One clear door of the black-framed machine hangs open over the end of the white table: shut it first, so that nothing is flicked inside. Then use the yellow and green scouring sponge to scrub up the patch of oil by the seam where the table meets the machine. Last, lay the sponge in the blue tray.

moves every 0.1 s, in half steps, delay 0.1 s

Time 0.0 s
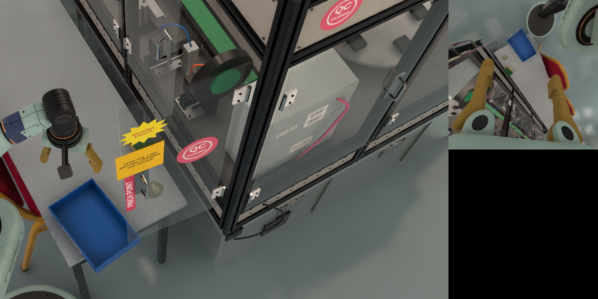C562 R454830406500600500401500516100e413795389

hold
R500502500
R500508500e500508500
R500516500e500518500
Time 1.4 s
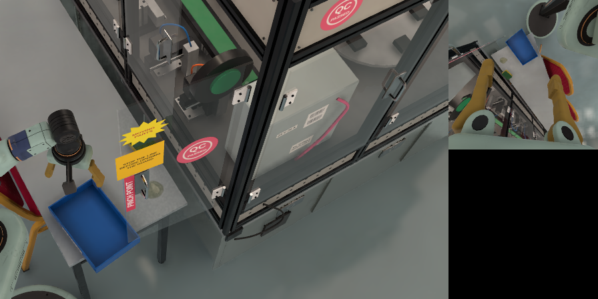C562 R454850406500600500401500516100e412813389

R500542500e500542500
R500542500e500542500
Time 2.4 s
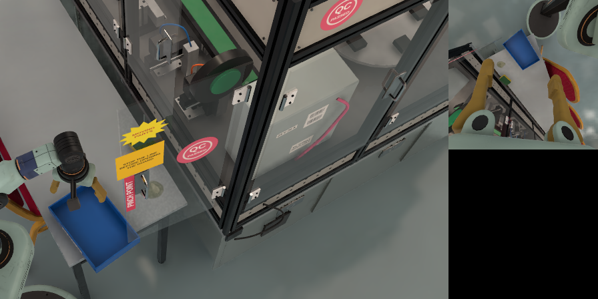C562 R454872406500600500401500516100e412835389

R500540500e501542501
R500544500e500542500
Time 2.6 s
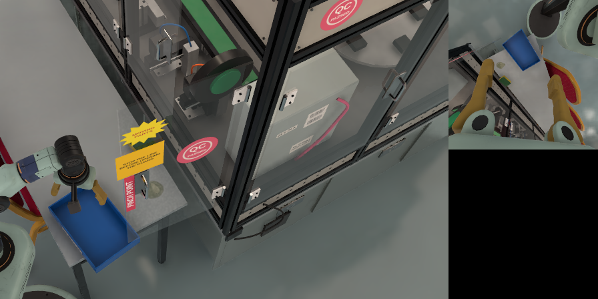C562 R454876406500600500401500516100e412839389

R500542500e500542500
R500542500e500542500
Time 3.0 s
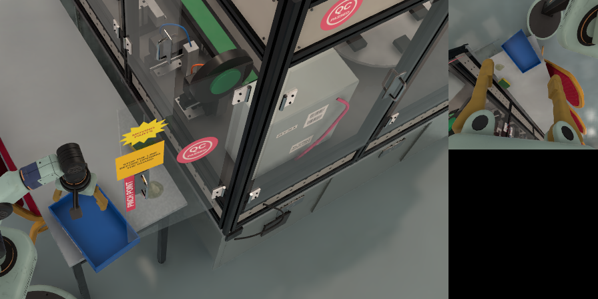C562 R454885406500600500401500516100e412848389

R500540500e500542500
R500542500e500542500
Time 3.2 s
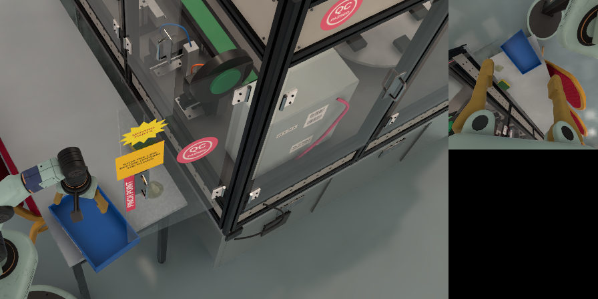C562 R454889406500600500401500516100e412853389

R500542500e500542500
R500540500e500542500
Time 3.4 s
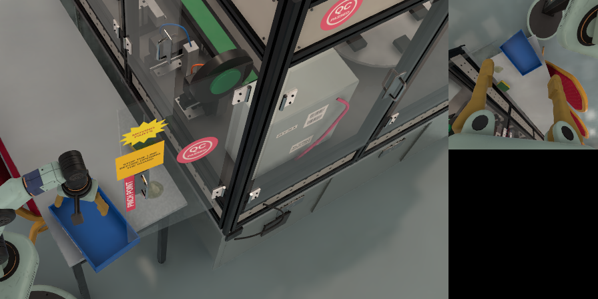C562 R454894406500600500401500516100e412857389

R500542500e500542500
R500542500e500542500
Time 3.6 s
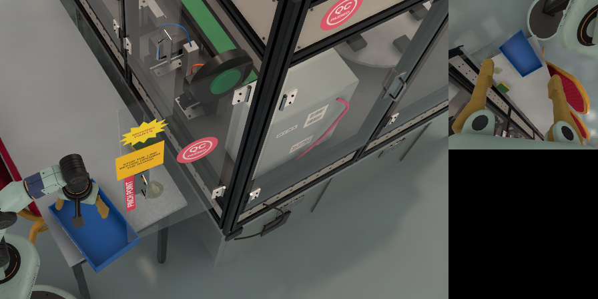C562 R454898406500600500401500516100e412861389

R500542500e500542500
R500540500e501542501
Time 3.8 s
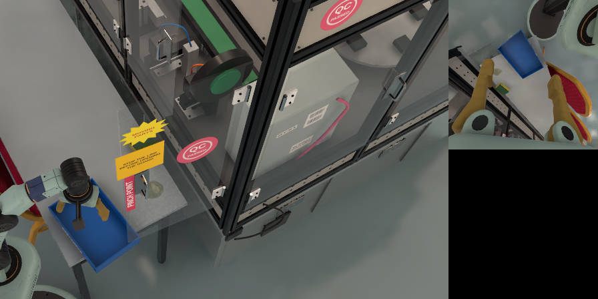C562 R454902406500600500401500516100e412866389

R500534500e504544501
R500526500e507542504
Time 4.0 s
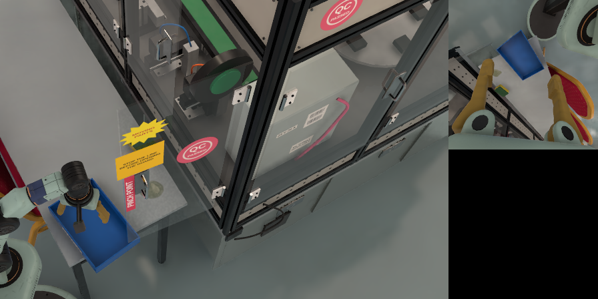C562 R454907406500600500401500516100e412870389

R500518500e504528501
R500510500e501512501
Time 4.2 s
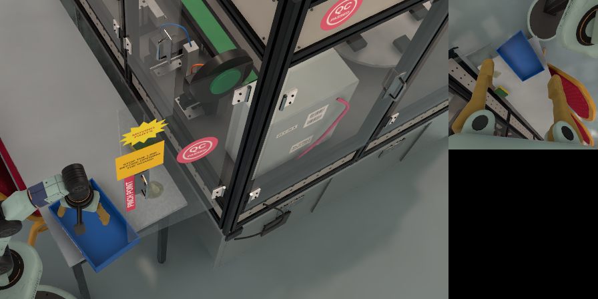C562 R454909406500600500401500516100e413875389

hold
hold
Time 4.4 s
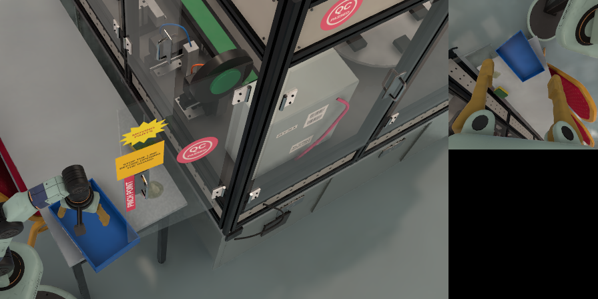C562 R454910406500600500401500516100e413876389

R518508484508494494460
R535514467520486488460
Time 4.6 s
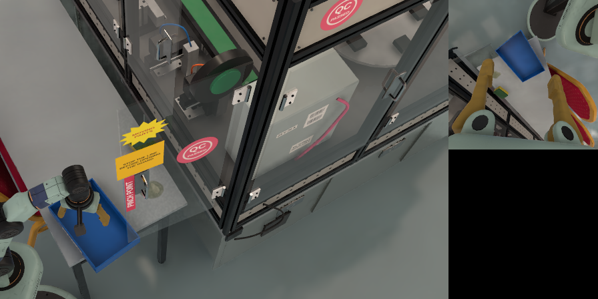C562 R454911406500600500401500516100e413876389

R546516453524484481460
R551516447525484477500
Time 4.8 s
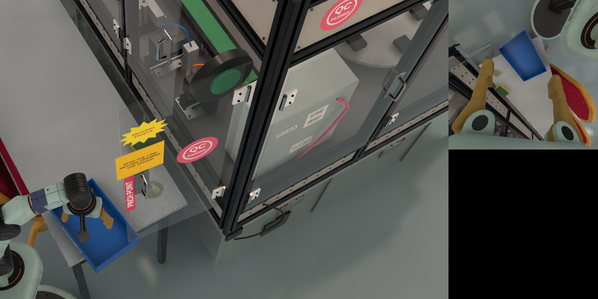C562 R458912403503600507401502512100e412876387

R556518451522482474460
R560520458521482473460
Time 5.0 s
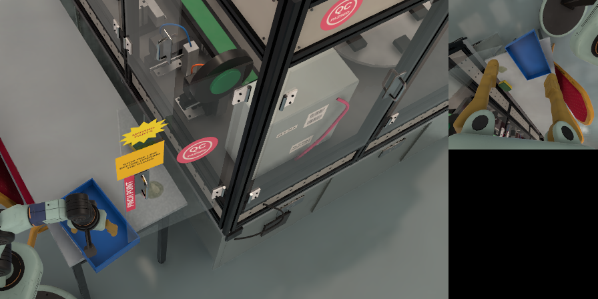C562 R463914398510598517401509506073e410875384

R565518471518482473460
R566516486517484474460
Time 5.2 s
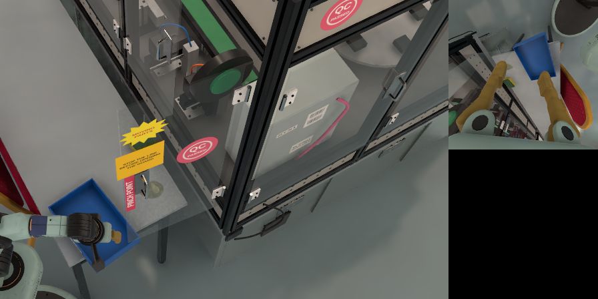C562 R469916393517595526402518501060e410875382

R561516503517484477460
R554514513515486481460
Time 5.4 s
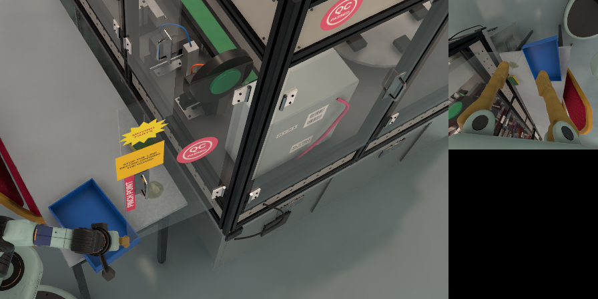C562 R476917392524591533404526496041e413876380

R547510520514488483500
R541508523512490484500
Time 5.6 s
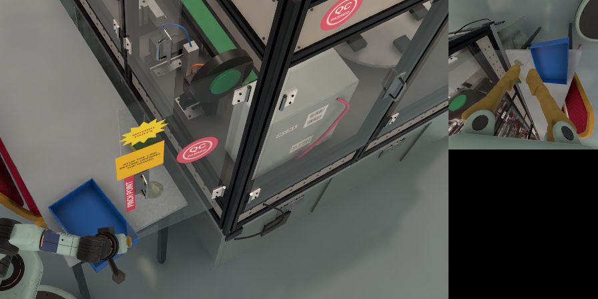C562 R481919393527588540406533493003e416877379

R532508531511490486500
R519506538511490489500
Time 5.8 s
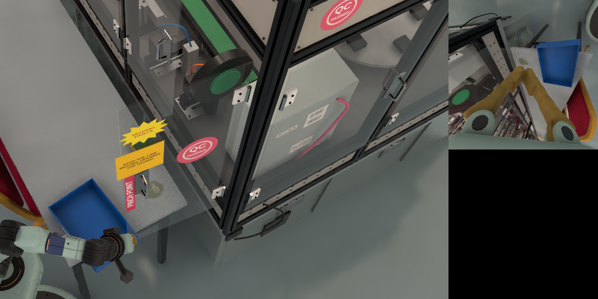C562 R486920395530584545408538491000e418878379

R502506544508490491500
R487506548504488493500
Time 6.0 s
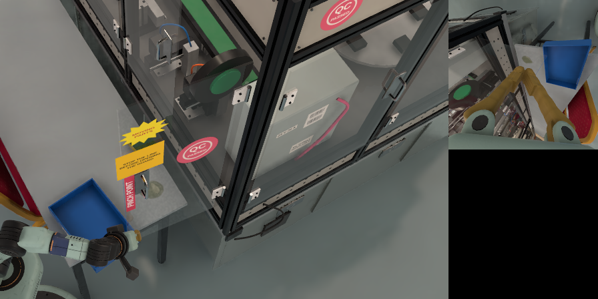C562 R488921399532581549410542489000e419878379

R476508560500484494500
R471512573498478493500
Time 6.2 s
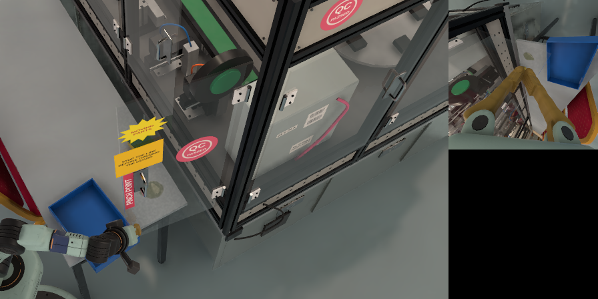C562 R487921404532580552411544486000e417877380

R476516588496474487500
R483518598494474483500
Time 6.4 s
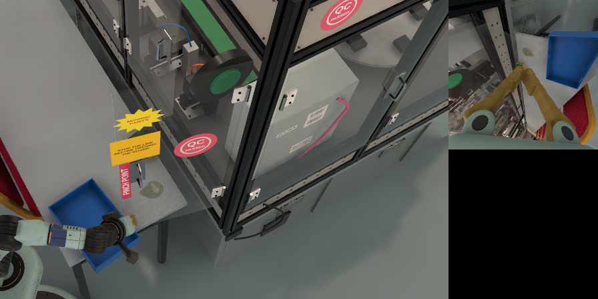C562 R484923411530579553414546479000e415877382

R492518601491476478500
R503516598490478473500
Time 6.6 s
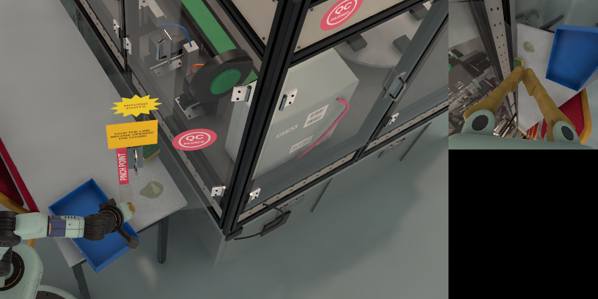C562 R482925421530579554419551470000e414876384

R513514590490482470500
R518514582490484468500
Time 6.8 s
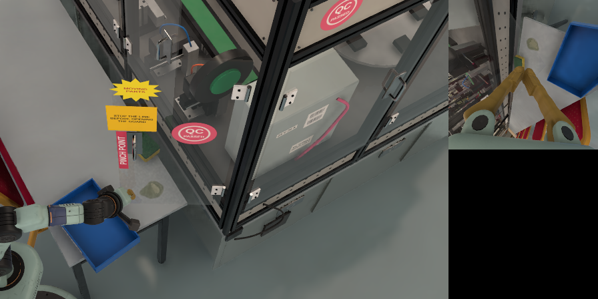C562 R482926432533578553427557462000e414876387

R524514576491486466500
R529512570492486465500
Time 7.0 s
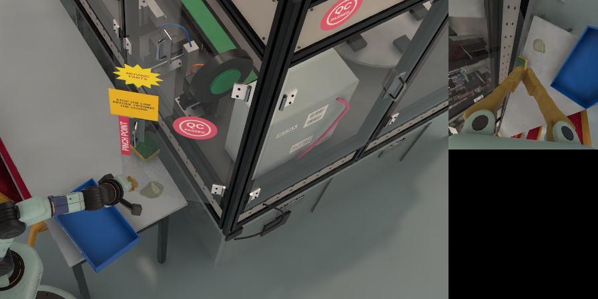C562 R484928440538576552436562455000e414877390

R534510569494486466500
R536510566494486466500
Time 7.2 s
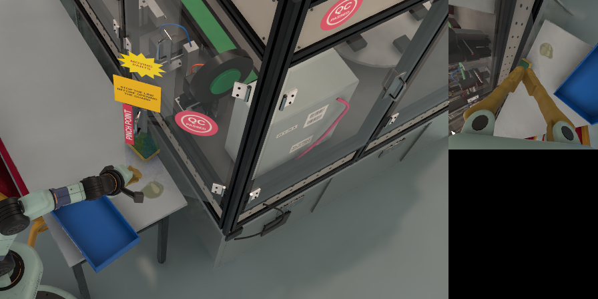C562 R486929448545573551446568450000e416878393

R541512562492486465500
R543512559492486465500
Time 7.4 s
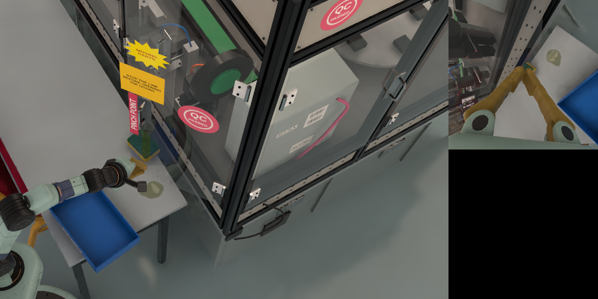C562 R490931455550569552457572446000e419880397

R546512559494486466500
R548512557494486466500
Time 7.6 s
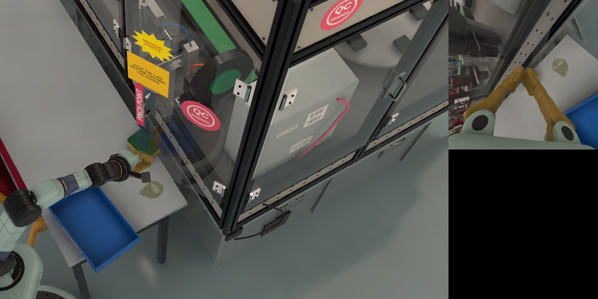C562 R494932461556564553469575442000e421882400

R549510553494488469500
R549510547495490473500
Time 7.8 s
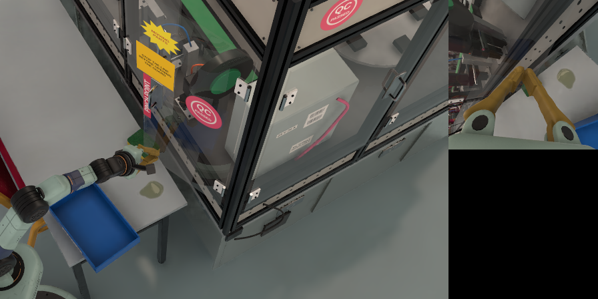C562 R499933467560559554481576438000e425886404

R545510543497492477500
R542510538498494479500
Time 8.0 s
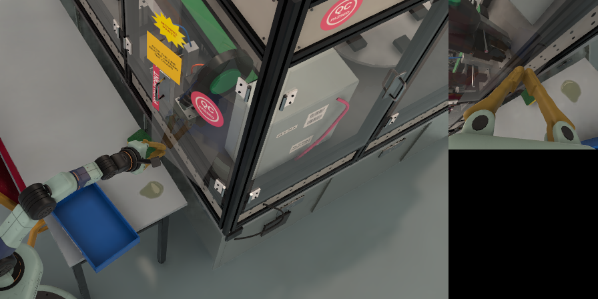C562 R504935472564554555491577436000e428891408

R537508531501496484500
R533506524503498489500
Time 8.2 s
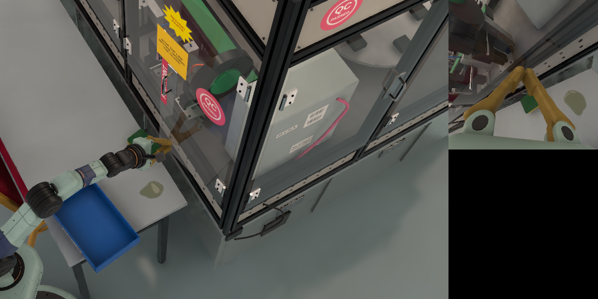C562 R508936476566550556498576435000e431895411

R527504518504500490500
R523504514504500490500
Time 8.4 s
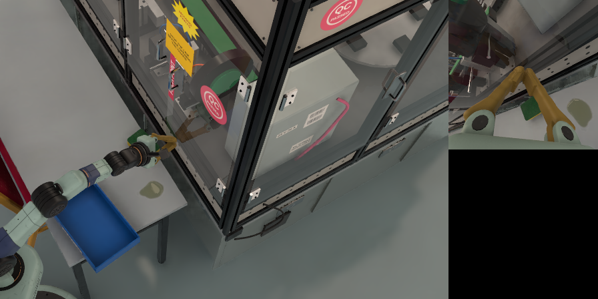C562 R511936479567547557502577436000e433899413

R519504512504500493500
R516504510503500494500
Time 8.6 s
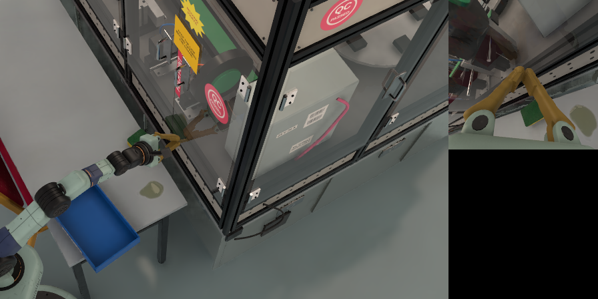C562 R514937481569543558504577437000e435903414

R510504504
R509502503
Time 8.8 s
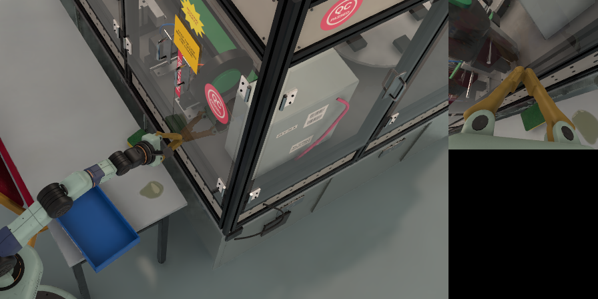C562 R515937481570541559506578438000e436905415

hold
hold
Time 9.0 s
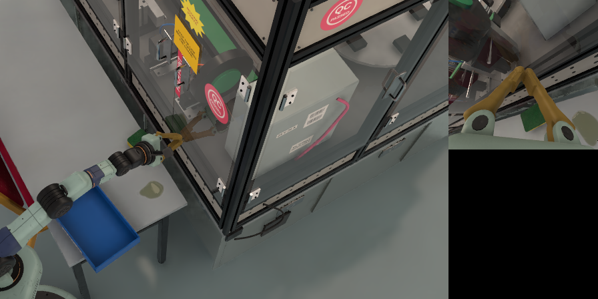C562 R515937481570541559507578438000e436905415

R493506496492496500500
R477512489480492500500
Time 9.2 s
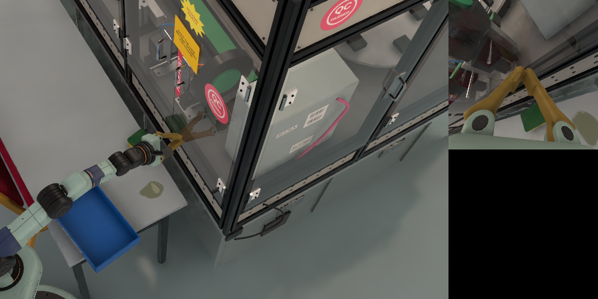C562 R515937481570541559507578438000e436905415

R460520484470488499500
R450524485467484496540
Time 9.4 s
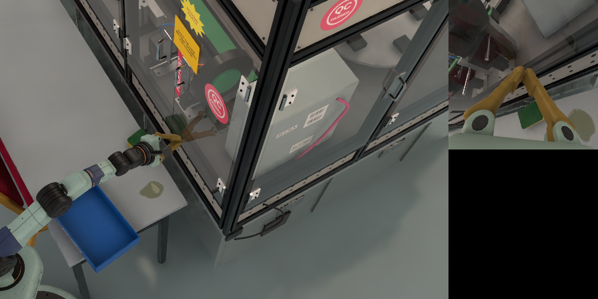C562 R513938481568545558508574433000e435902414

R450530494467482496540
R455538504469480495540
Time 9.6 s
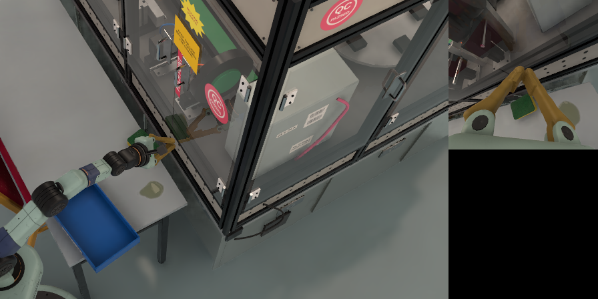C562 R508941479566550556513566426000e432899413

R459542513469478492540
R461544520470476491540
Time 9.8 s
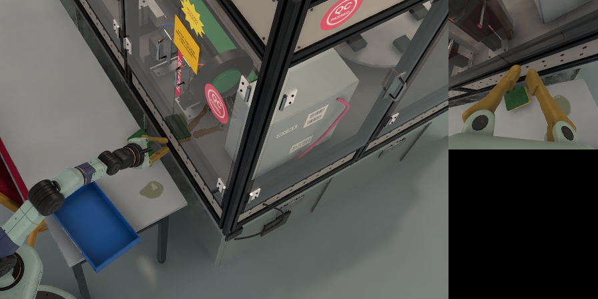C562 R504944479563555555520556420024e431897413

R464544523472476492540
R465544525473474491540
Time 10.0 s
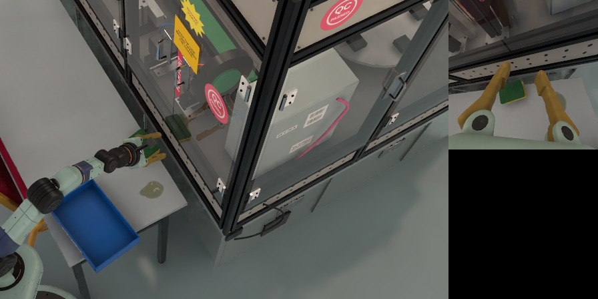C562 R500949481561559554529546416057e430898415

R466544526474474489519
R466544526476474488500
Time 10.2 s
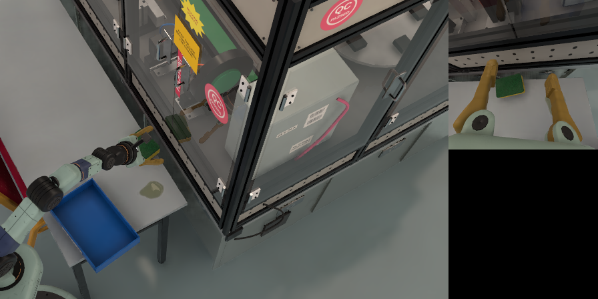C562 R496953483558562553538537415097e429900417

R465544525476474488500
R465542525476474488500
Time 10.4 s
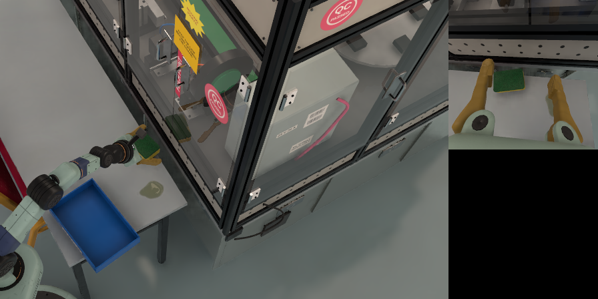C562 R493958486556564552547527416100e429902419

R466542523477474486500
R469542523477474486500
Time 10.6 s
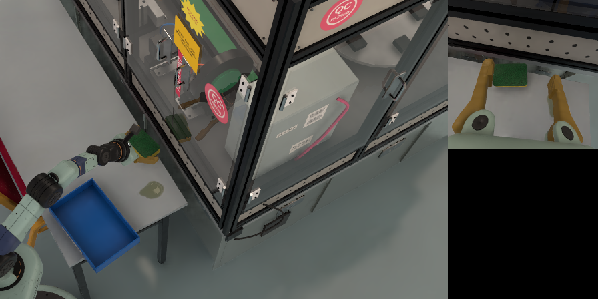C562 R489963489554566552556517419100e428904421

R473534519480478489500
R480524514487484493500
